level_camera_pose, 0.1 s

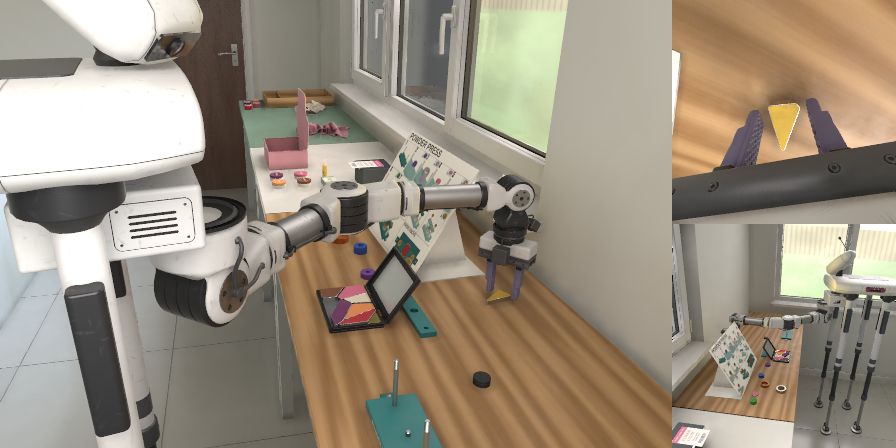R 367 595 1077, 1 100 -1, 78 -1 -63, 47. Base. Camera 617, 0 38 93, 100 0 0
R592649519501600499578499437047 B500500500

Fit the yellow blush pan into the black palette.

R592649519501600499578499437026
